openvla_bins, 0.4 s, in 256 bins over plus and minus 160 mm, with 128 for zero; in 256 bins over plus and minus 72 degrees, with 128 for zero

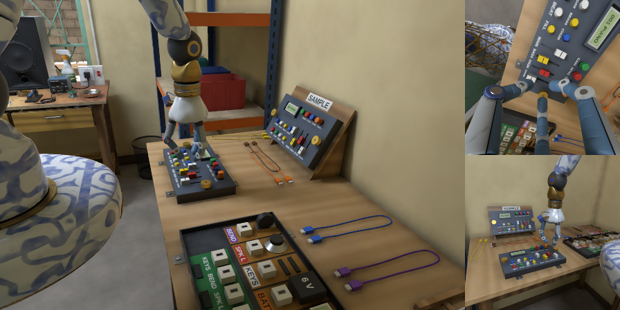R -104 -5 749, -1 90 44, 97 -10 22, 28, tips 0 -25 147, 18 10 147, -18 10 146. Base. Camera 426, 1 -90 -43

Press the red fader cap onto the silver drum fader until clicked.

128 97 77 128 128 128 90 128 128 128 129 128 128 127 128 128 128 128 128
